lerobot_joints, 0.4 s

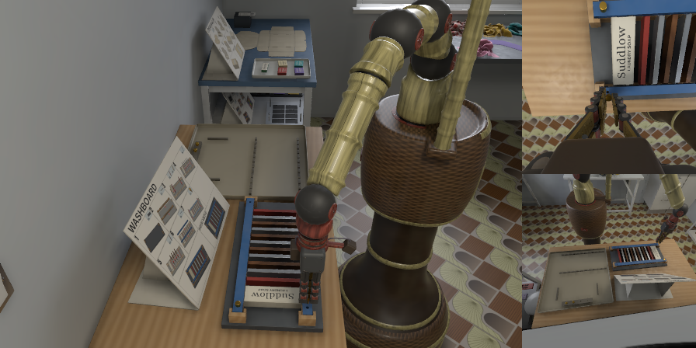R joints -72 46 27 60 0 47 59, 253 691 102, 0 -1 -100, 24 -97 1, 11. Torso joints 322. Base. Camera 154 1376 950, 24 -77 -59, -96 -29 -1
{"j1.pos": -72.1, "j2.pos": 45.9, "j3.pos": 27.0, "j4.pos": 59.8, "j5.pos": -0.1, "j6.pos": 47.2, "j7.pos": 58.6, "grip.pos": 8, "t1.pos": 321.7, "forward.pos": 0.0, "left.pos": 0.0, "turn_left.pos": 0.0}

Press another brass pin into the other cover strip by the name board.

{"j1.pos": -72.2, "j2.pos": 46.5, "j3.pos": 27.1, "j4.pos": 59.4, "j5.pos": 0.1, "j6.pos": 46.4, "j7.pos": 58.5, "grip.pos": 0, "t1.pos": 321.8, "forward.pos": 0.0, "left.pos": 0.0, "turn_left.pos": 0.0}
